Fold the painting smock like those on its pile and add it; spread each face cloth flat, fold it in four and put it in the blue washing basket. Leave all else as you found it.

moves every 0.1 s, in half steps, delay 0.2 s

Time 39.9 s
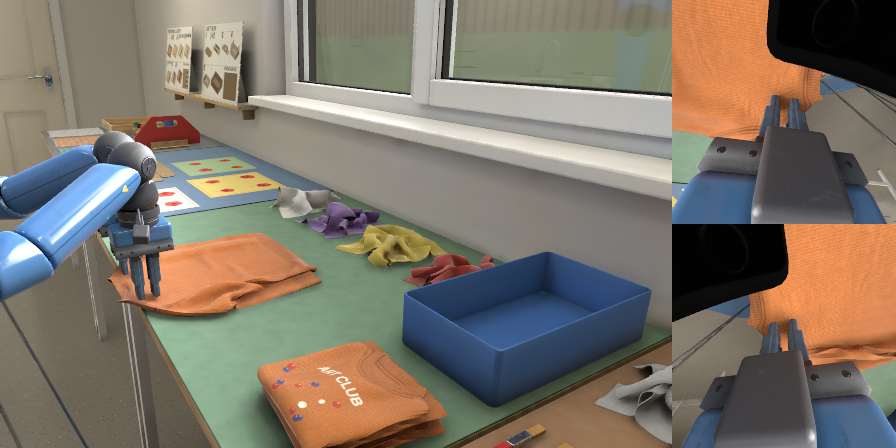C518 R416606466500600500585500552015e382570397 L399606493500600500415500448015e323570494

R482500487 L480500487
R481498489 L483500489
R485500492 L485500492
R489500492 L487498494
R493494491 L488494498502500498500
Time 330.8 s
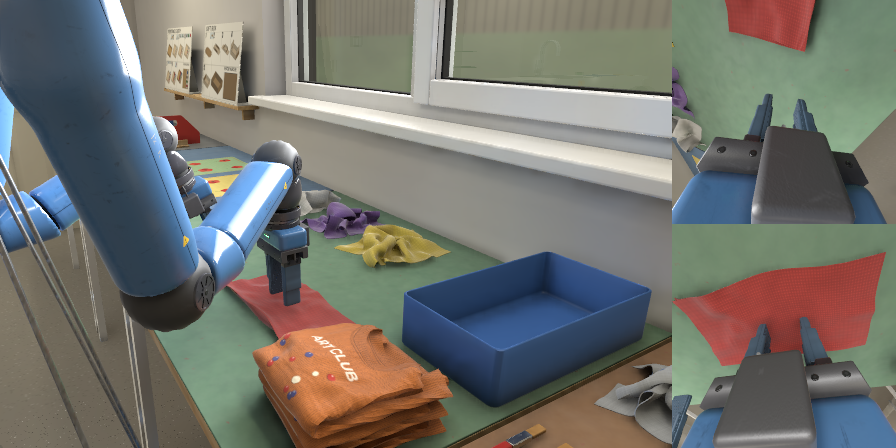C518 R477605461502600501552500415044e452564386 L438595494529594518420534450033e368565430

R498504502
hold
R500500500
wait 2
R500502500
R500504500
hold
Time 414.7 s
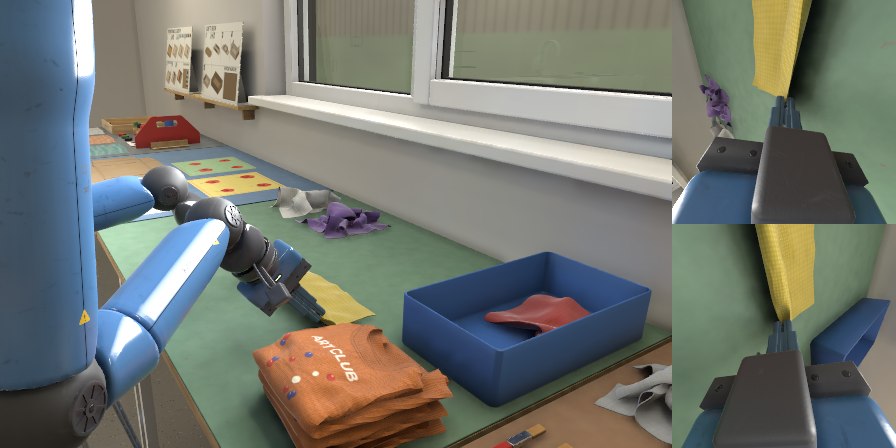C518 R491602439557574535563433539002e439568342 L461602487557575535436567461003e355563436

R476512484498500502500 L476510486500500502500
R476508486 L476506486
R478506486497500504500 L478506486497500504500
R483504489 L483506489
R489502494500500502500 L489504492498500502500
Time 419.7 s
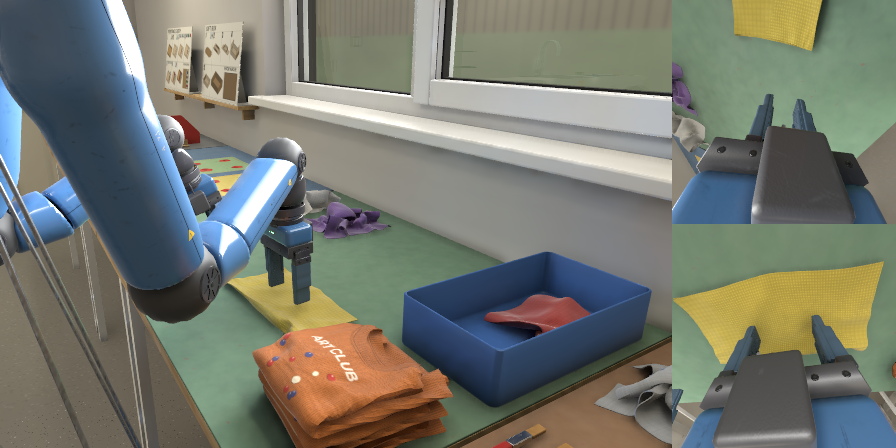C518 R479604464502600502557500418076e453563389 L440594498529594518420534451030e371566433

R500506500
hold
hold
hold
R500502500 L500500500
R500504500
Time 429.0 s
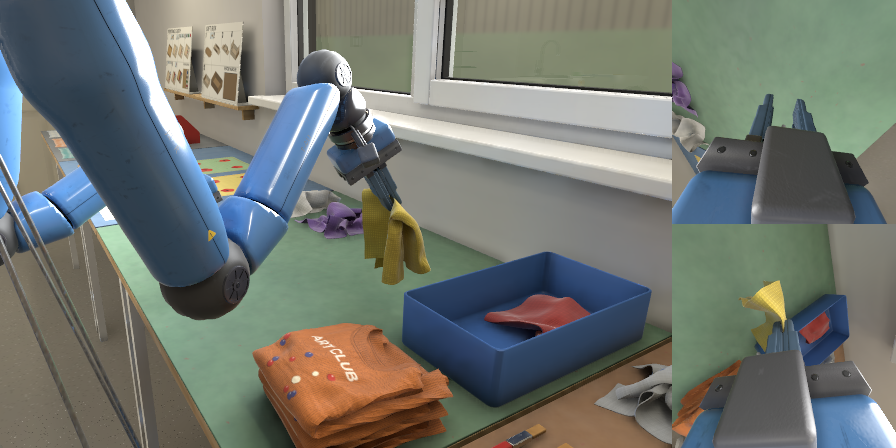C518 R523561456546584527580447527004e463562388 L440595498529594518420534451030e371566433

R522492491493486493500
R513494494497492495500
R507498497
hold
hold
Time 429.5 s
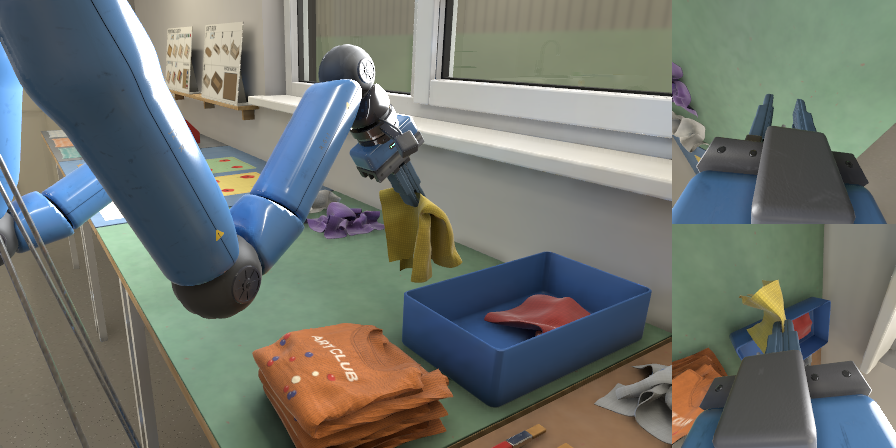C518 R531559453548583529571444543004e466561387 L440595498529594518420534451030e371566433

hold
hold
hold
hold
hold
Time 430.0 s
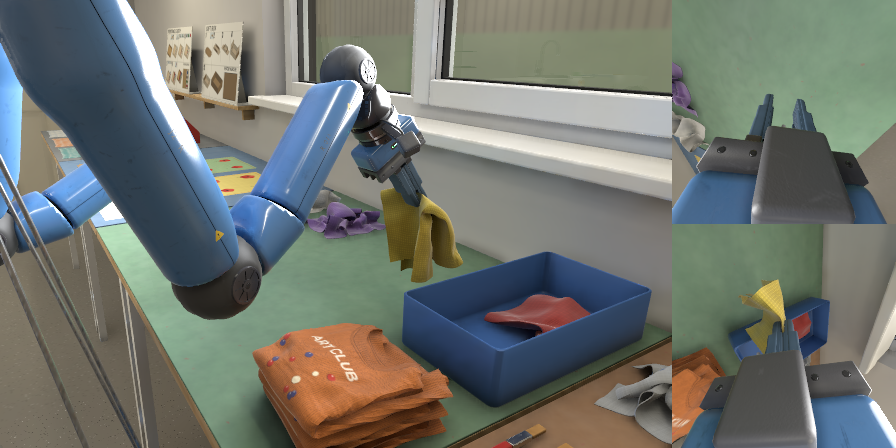C518 R531559453548583529571444543004e466561387 L440595498529594518420534451030e371566433

R509496493
R521492483
R536490473500498502500
R548486465
R557484458498500502500
R559486456498500502500
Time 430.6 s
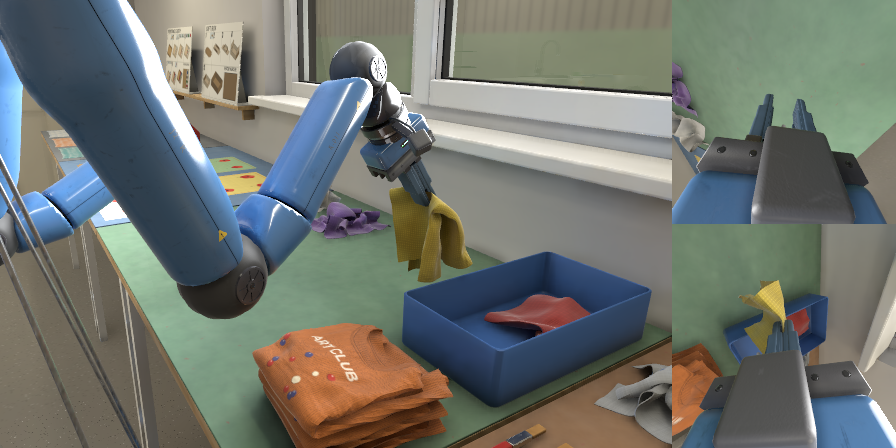C518 R536558450547583529571445544004e468561386 L440595498529594518420534451030e371566433

R557488460499500504500
R552492465497500504500
R547498473497500504500
R542504478497500506500
R541508480495500505500
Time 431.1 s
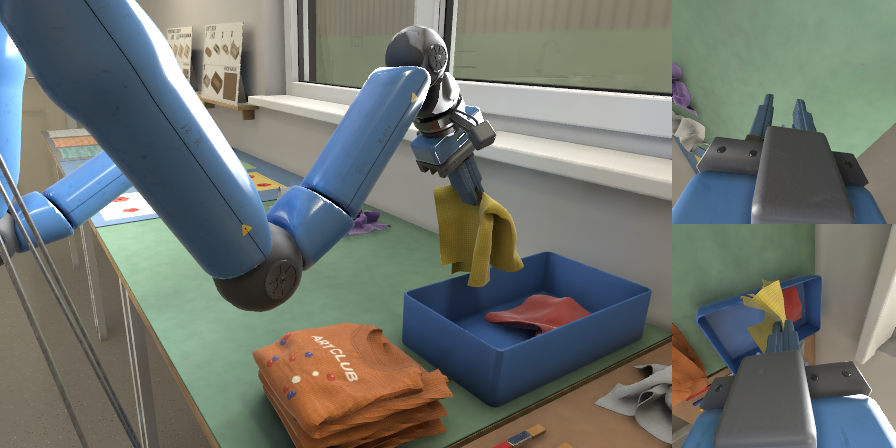C518 R551554439545585528572447545004e478557385 L440595498529594518420534451030e371566433

R540512480495500507500
R537514483495500509500
R534518487492502511500
R529520492492500511500
R523520497492500511500
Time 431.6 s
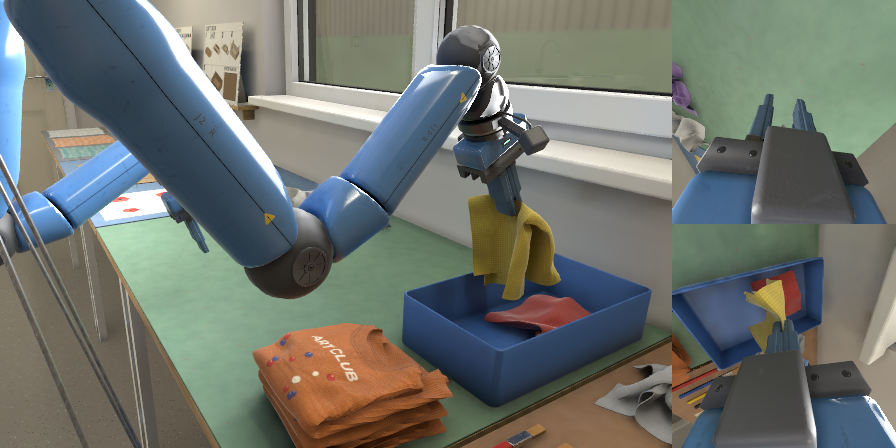C518 R563557433538589524576455547004e486553385 L440595498529594518420534451030e371566433

R518520503492500511500
R517522505492500511500
R515528506492500513500
R513530506492500513500
R513532506492500513500
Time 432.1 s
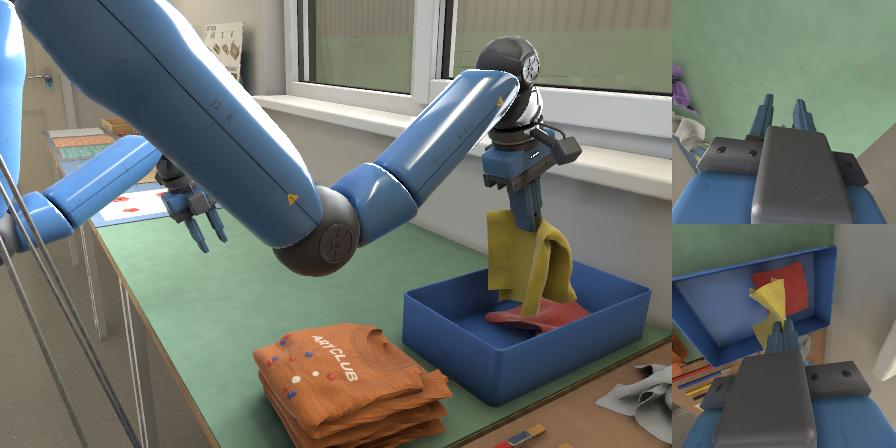C518 R569563433528594517580467550004e493548387 L440595498529594518420534451030e371566433

R511532506494500511500
R508530503495500509500
R504530501495500509500
R500528500495500507500
R495526495497500506500
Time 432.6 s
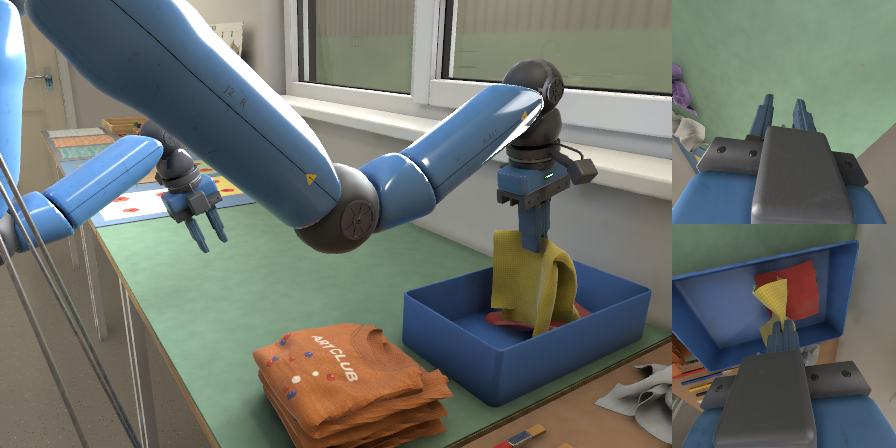C518 R573573434517598510583480552004e498543390 L440595498529594518420534451030e371566433

R491524493
R489524490498500502500
R485524490
R482524487
R478526483
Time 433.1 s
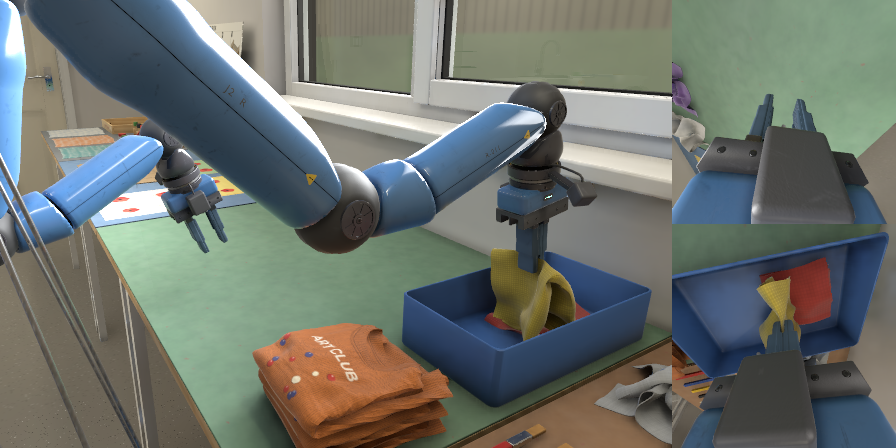C518 R571580433512599507584486552004e498543390 L440595498529594518420534451030e371567433

R479526481
R477524480
R478522483
R487514490
hold
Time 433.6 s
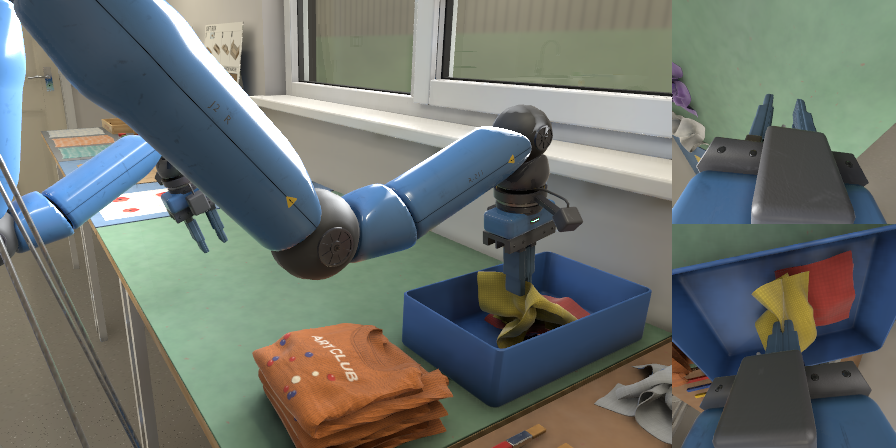C518 R566587428512599507584486552004e492550386 L440595498529594518420534451030e371566433

hold
hold
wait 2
R500492500
R500484502502502498500
R501472504
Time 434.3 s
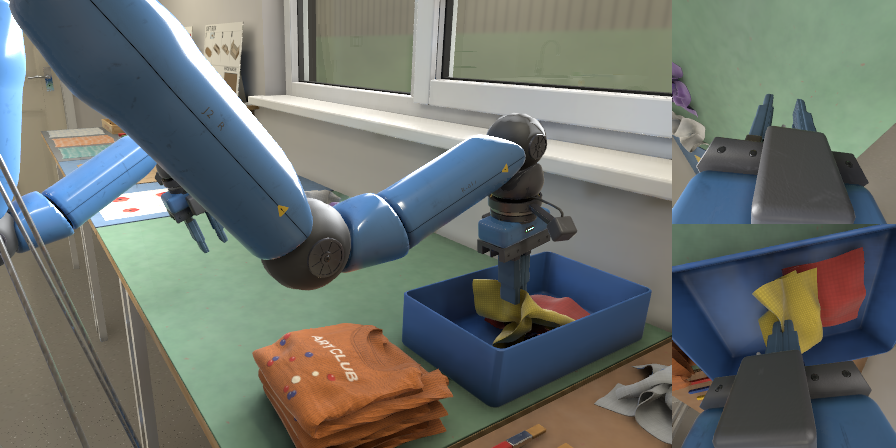C518 R564589427512599507584486552004e490551384 L440595498529594518420534451030e371566433

R501462504503502496500
R501454504505502495500
R501452504505502495500
R501452504505504495500
R499454506505504495500
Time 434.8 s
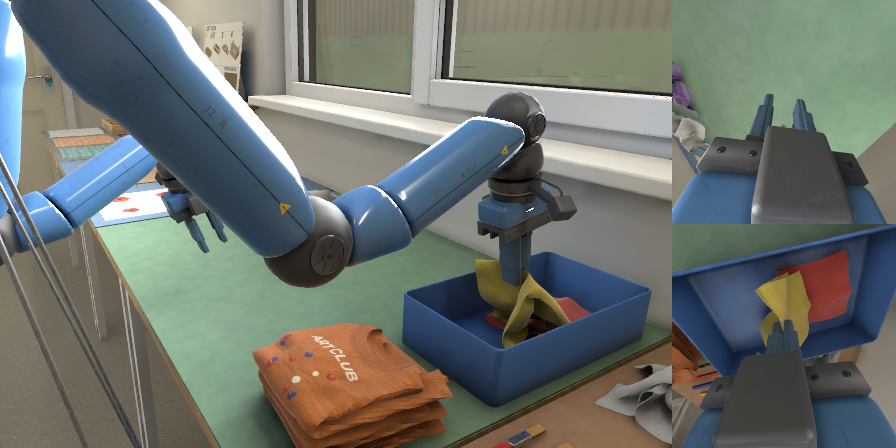C518 R564581428515598510584482551004e491551385 L440595498529594518420534451030e371566433

R497458506505506493500
R495458505507510491500
R491458507512512490500
R489456508514514490500
R486458510514518490500
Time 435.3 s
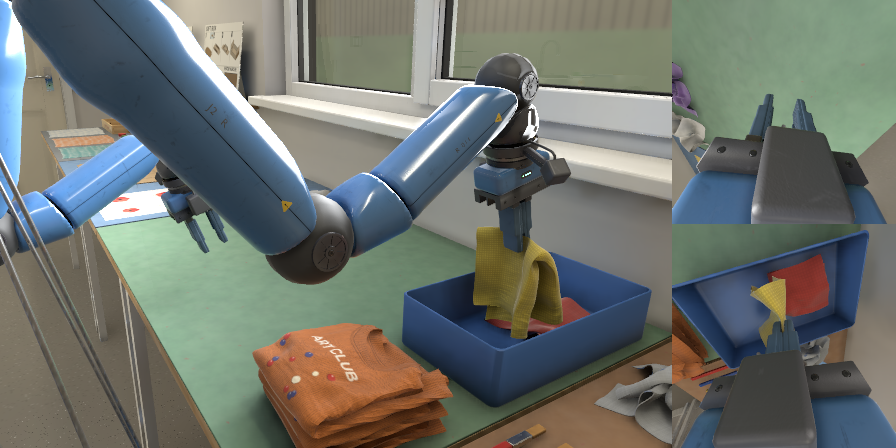C518 R564568430522596514586474544004e491550386 L440595498529594518420534451030e371567433

R484464512514520490500
R484472514513522494500
R484478514512522498500
R479486517512522502500
R475494520512524504500
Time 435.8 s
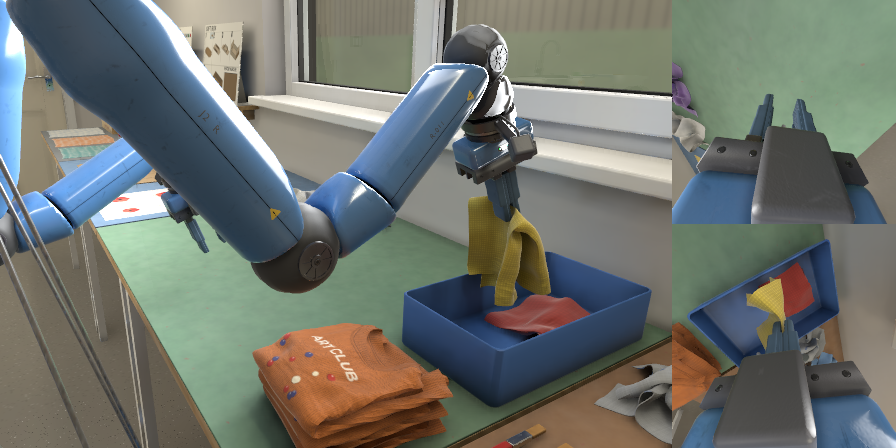C518 R560558433534592521589461525004e487553386 L440595498529594518420534451030e371567433

R472496526512526504500
R467496531513526506500
R465494533515528506500
R462496535515530506500
R462498535515532508500
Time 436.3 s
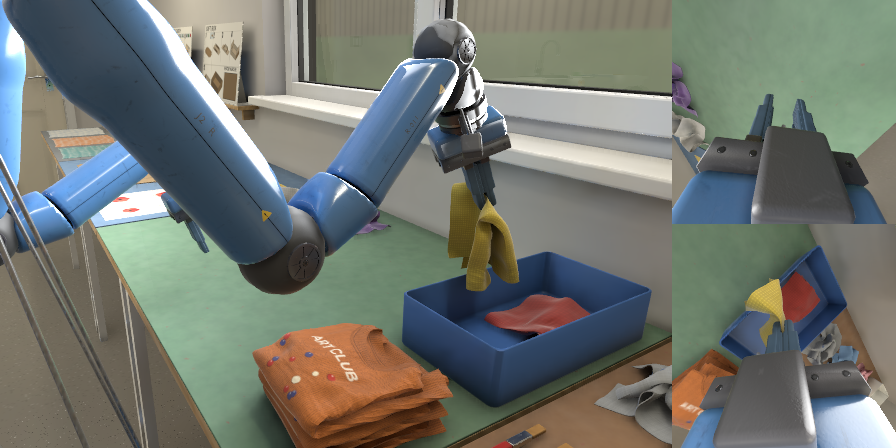C518 R553555439536590524593463499004e483554388 L440595498529594518420534451030e371566433

R464498535513532508500
R467498531513530506500
R470498526511530506500
R474502522511530508500
R477504521511532508500
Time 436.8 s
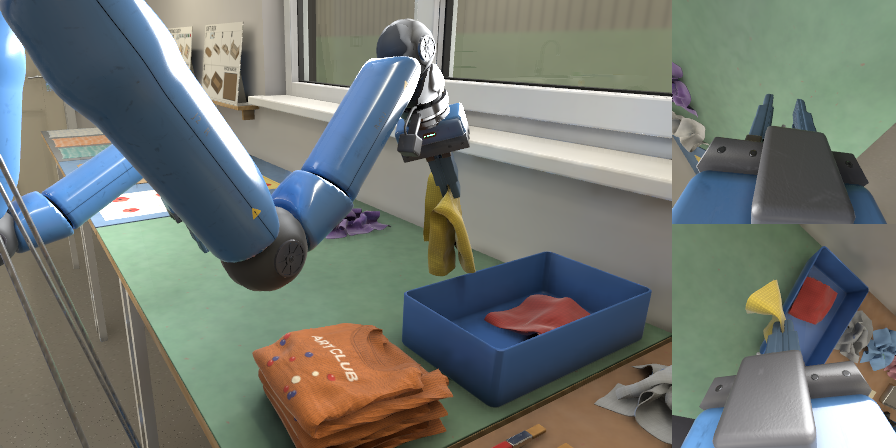C518 R543555449538589525590471466004e478555392 L440595498529594518420534451030e371566433

R477508521511532510500
R477510521510532512500
R479512519510532512500
R479516517508532511500
R482518513508530513500
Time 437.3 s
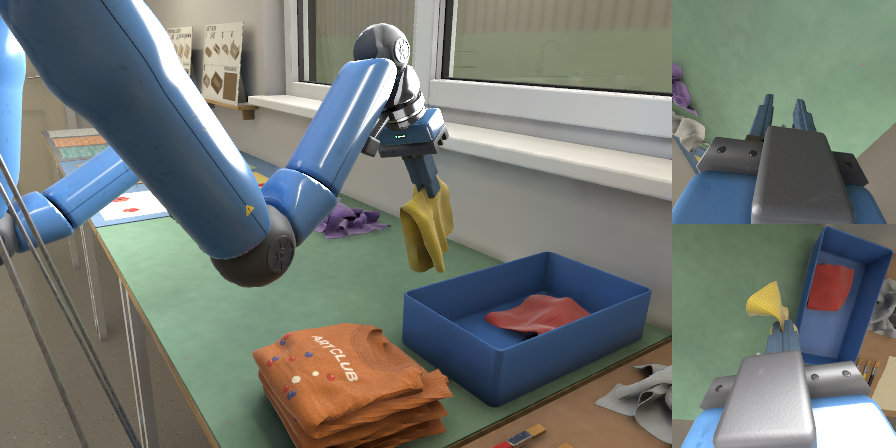C518 R536556455537590522577483438004e474555395 L440595498529594518420534451030e371566433

R484518512508526513500
R489518506506520511500
R493520503504514511500
R498522500502510510500
R503524496502506510500
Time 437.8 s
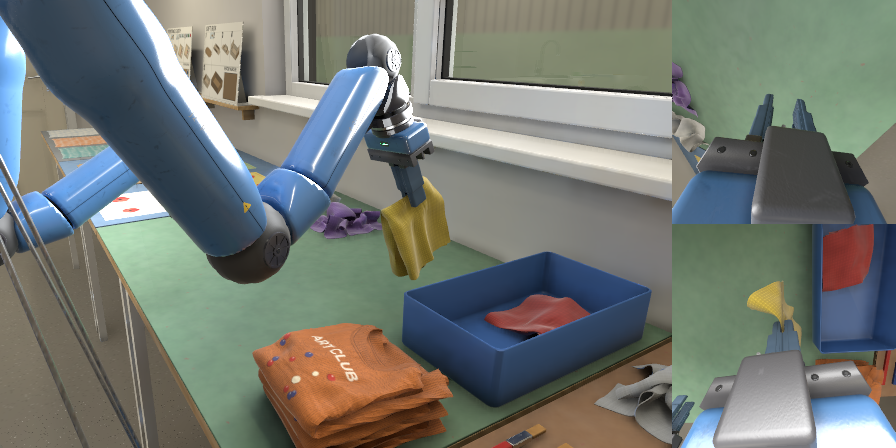C518 R531561458532593519559496419004e473555396 L440595498529594518420534451030e371566433

R505524493504504513500
R506524489504502515500
R508524487502502512500
R508520485502502510500
R511514481502500510500
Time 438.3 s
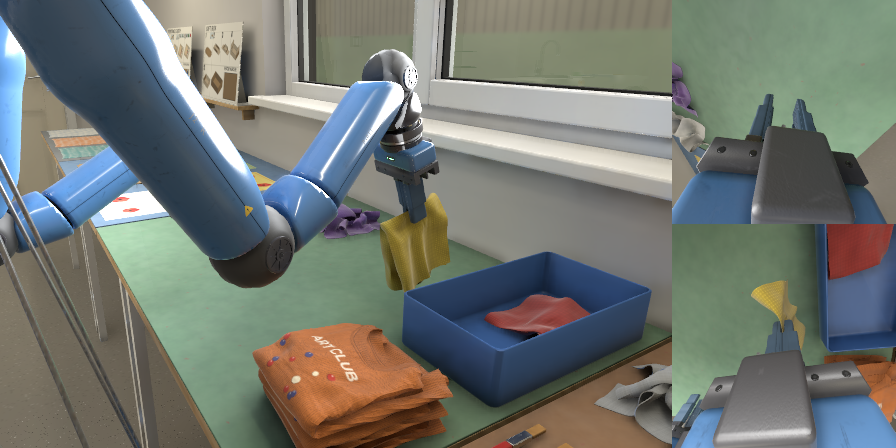C518 R532568457522595521554505416004e475555394 L440595498529594518420534451030e371566433

R514510478503498509500
R516506472505498507500
R519504469505498507500
R522504465505500505500
R522506463505500505500
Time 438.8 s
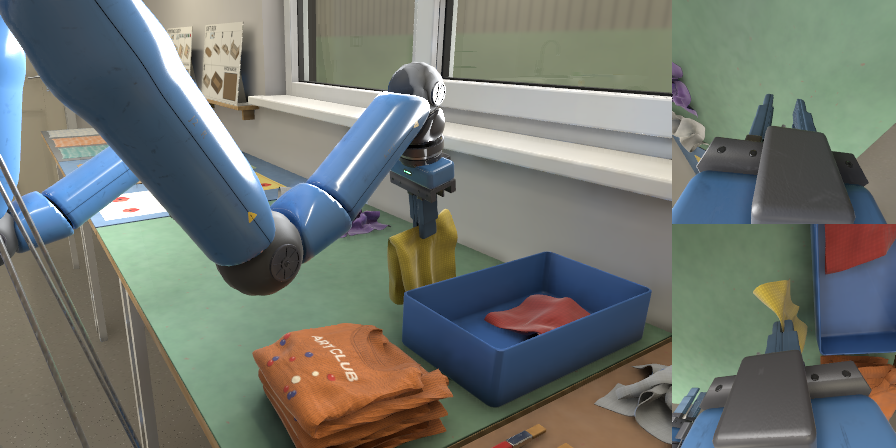C518 R535572451514596523553513416004e477556390 L440595498529594518420534451030e371566433

R522508463503498507500
R522508465501500506500
R521508467501500506500
R521512467501498506500
R522516465501498506500
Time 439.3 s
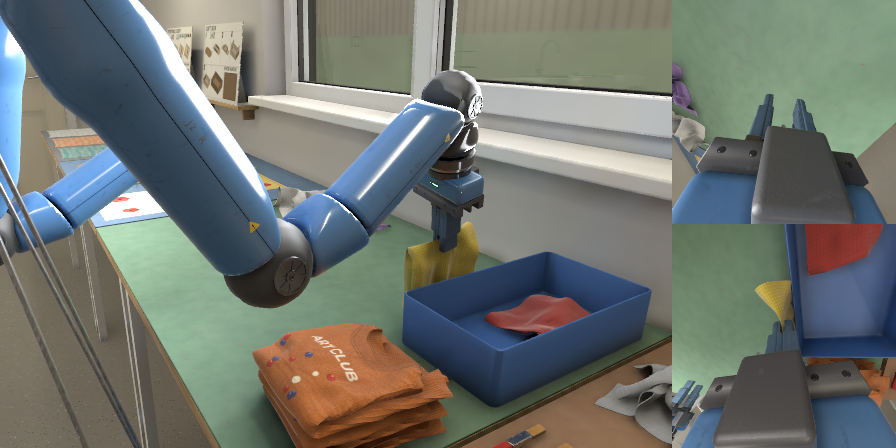C518 R542574441508596527553519417004e480557384 L440595498529594518420534451030e371566433

R520518465499500506500
R519518467499500506500
R517518470499500506500
R511512483497500504500
R503504494
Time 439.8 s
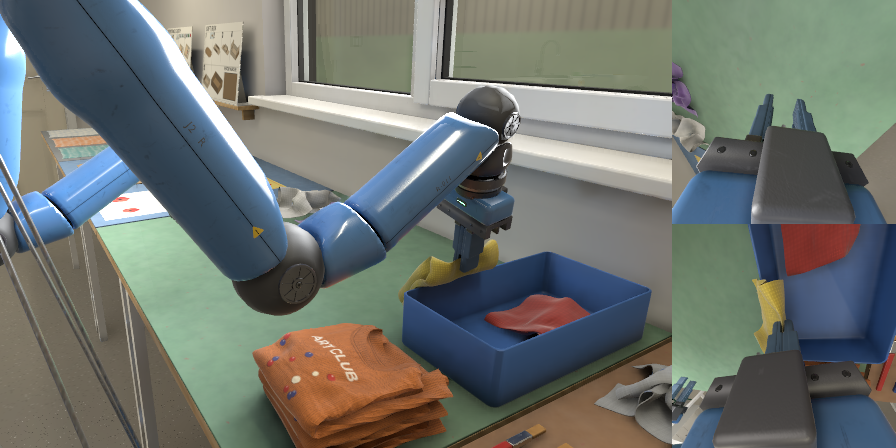C518 R547578433502596527553522418004e483556380 L440595498529594518420534451030e371566433

hold
hold
hold
hold
hold
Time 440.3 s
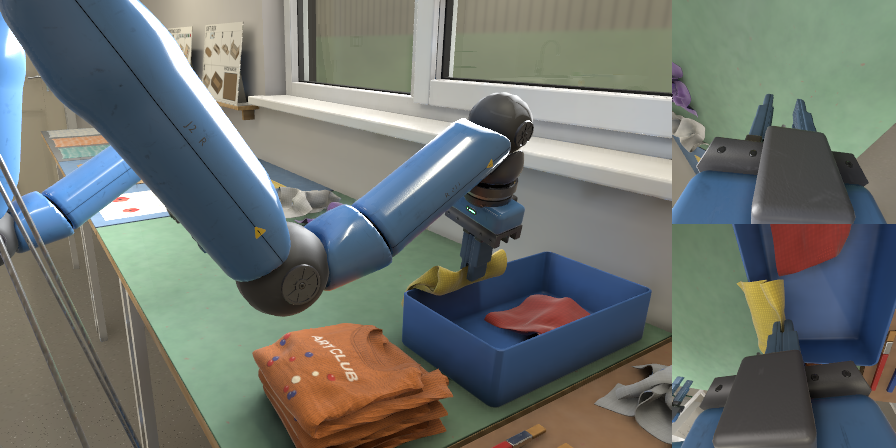C518 R549580430500596526552522418004e484556379 L440595498529594518420534451030e371566433

hold
hold
hold
hold
hold
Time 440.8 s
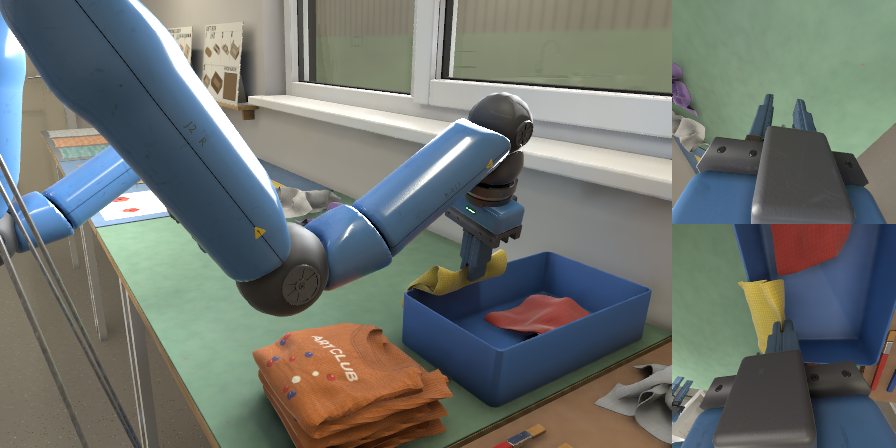C518 R549580430500596526552522418004e484556380 L440595498529594518420534451030e371566433

hold
R505506495500500502500
R512516488499500504500
R519526479497498506500
R523532471495498507500
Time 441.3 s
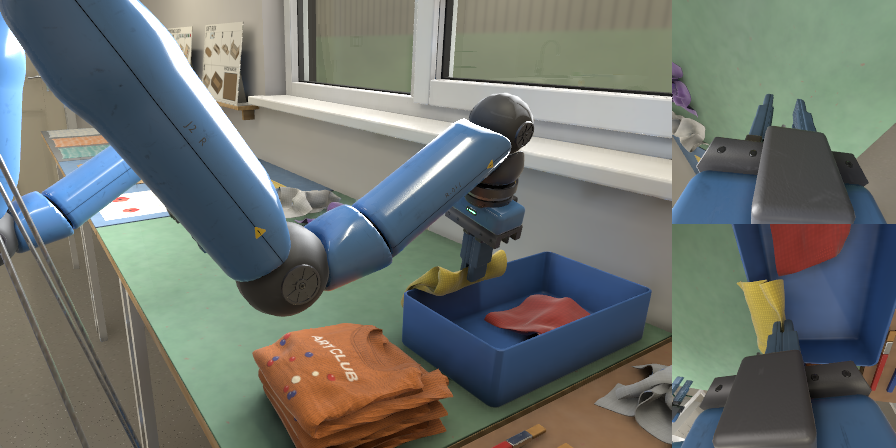C518 R549581429500597526552523418004e485556379 L440595498529594518420534451030e371566433

R523536469495500507500
R521536471497498508500
R518532474495498505500
R514528478495500503500
R511528479495500503500
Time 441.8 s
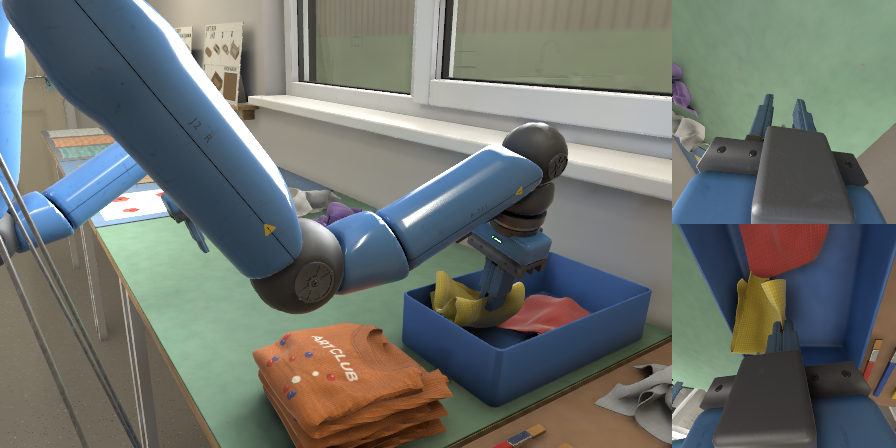C518 R555590422492597523552523418004e489554377 L440595498529594518420534451030e371566433

R511528481493500503500
R511526483494500501500
R511524483496500499500
R508522485496500497500
R508520485494500497500
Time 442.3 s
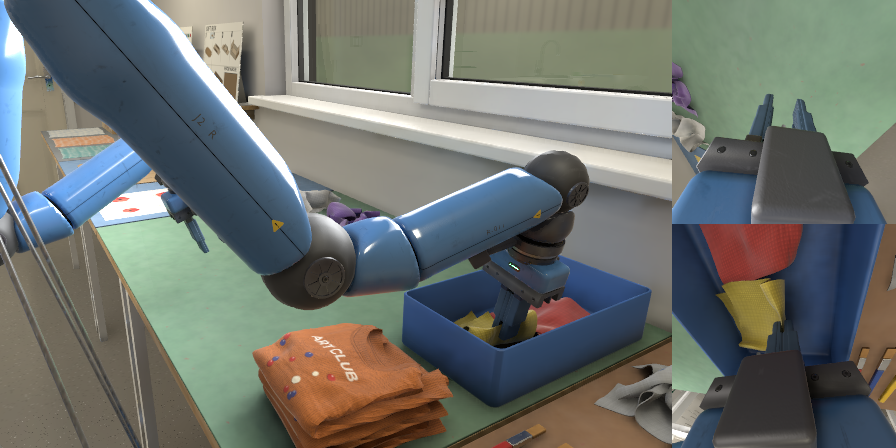C518 R558598417489598518551521417004e491553377 L440595498529594518420534451030e371566433

R506518487494500497500
R505512493
hold
hold
hold
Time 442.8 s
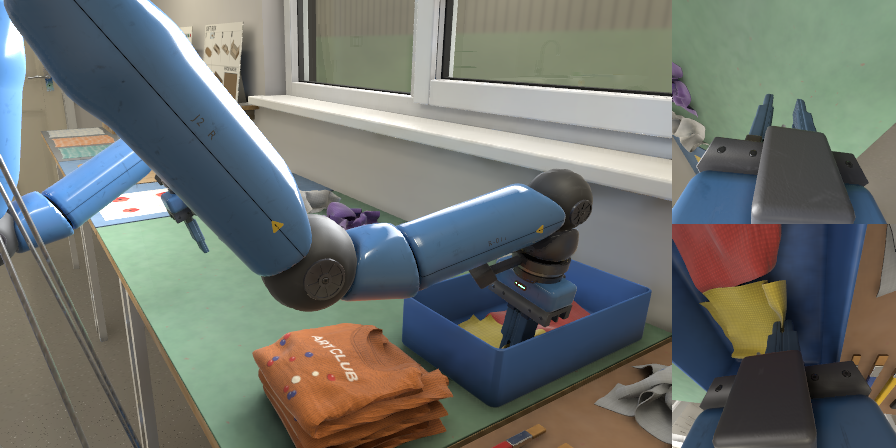C518 R560603413491599514552517416004e491553376 L440595498529594518420534451030e371566433

R500500498498500500504
R500500498498500500508
hold
R500498498500500500514
R500498498498500498500
R500496498498500498506
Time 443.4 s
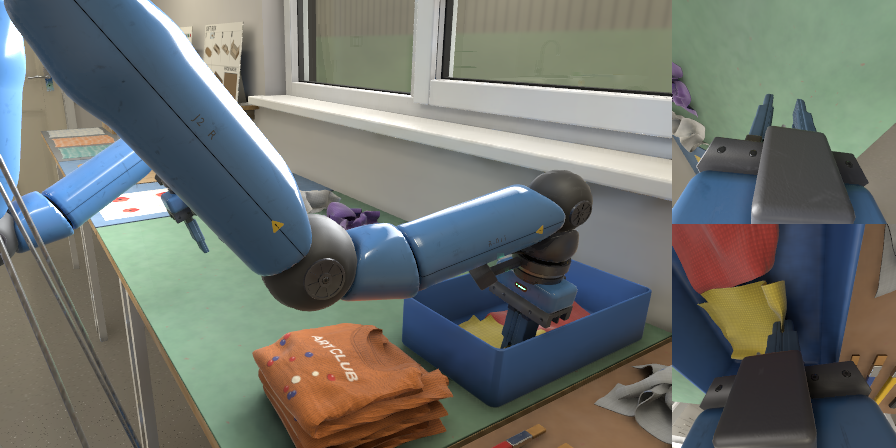C518 R561603413492599513552516416008e491553376 L440595498529594518420534451030e371566433

R500496498498500500500
R500496498498500500500
R500492500498500498500
R500484500499498496500
R500476502499498494500
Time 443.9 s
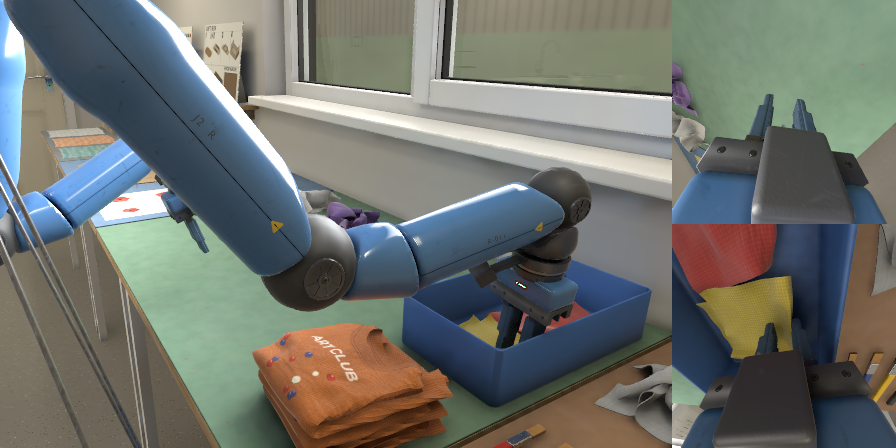C518 R561603412493599512552514416024e491553376 L440595498529594518420534451030e371566433

R500470502499498494500
R500466502501496494500
R502466502501494492500
R502470502502494490500
R501476504502494490503
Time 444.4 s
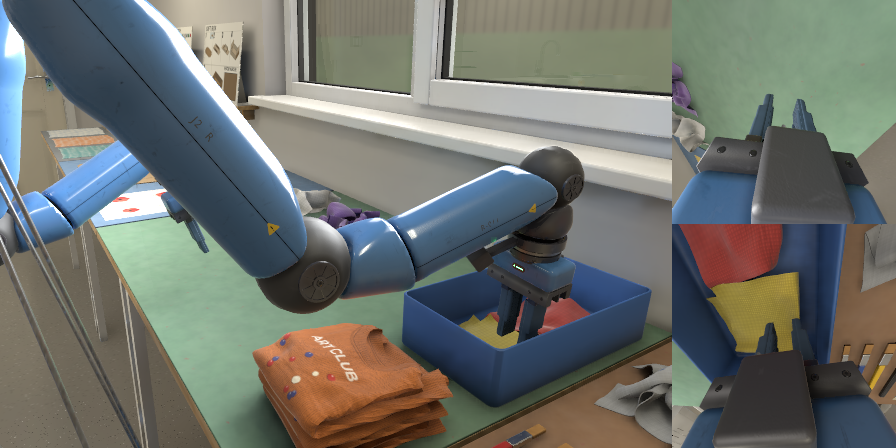C518 R561596413498599511554511417024e490554376 L440595498529594518420534451030e371566433

R501484504499490492500
R501488504499488492505
R501490506500484490500
R503492509500478488506
R504492511500474488500
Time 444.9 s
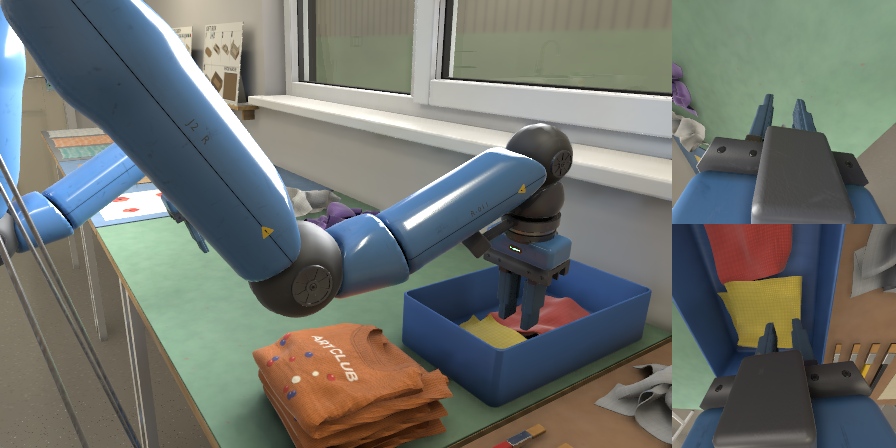C518 R561590414505599512562506422025e488555377 L440595498529594518420534451030e371566433

R504492511500472488503
R504492513498470488500
R502494512498468488500
R504494513498466488500
R504494513498466490504
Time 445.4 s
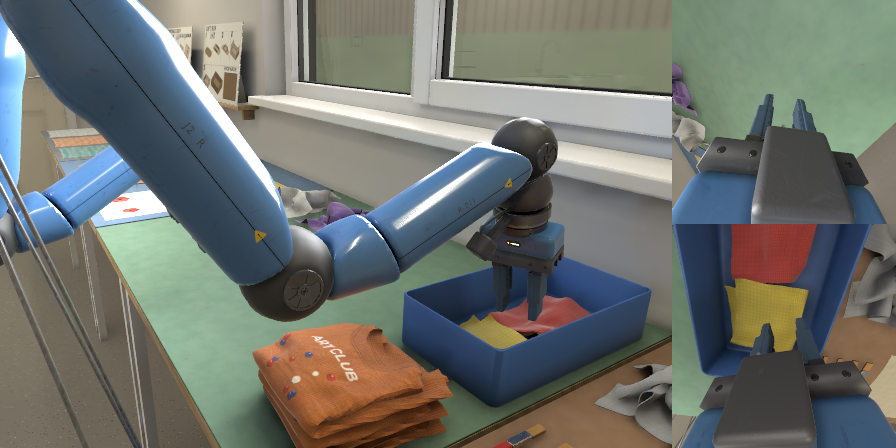C518 R562588417514598513580497440034e486556377 L440595498529594518420534451030e371566433

R504496513498468490500
R504496513498468490503
R502498512496470489500
R502498512496472489500
R504500511495474491500
